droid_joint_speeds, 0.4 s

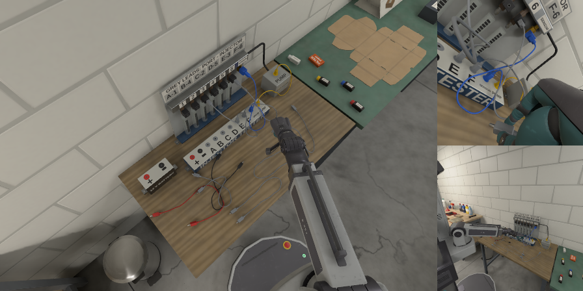R joints 24 76 22 -6 -24 -10, 639 -260 909, 17 -28 -94, 95 -21 23, 0, tips 17 39 122, 16 62 122, 7 33 70, -8 29 64, -17 31 56. Torso joints 696. Base. Camera 269 228 1949, 38 -20 -90, -50 -87 -2

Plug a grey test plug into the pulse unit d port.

[-0.70, -0.11, 0.020, -1.95, -0.15, 1.12, 1.00, -0.002, -0.022, 0.012, -0.003, 0.020, 0.008, 0.000, 0.000, 0.000, -0.002, 0.000, -0.003, 0.000, 0.000, 0.000, 0.000, 0.000, 0.000, 0.000]
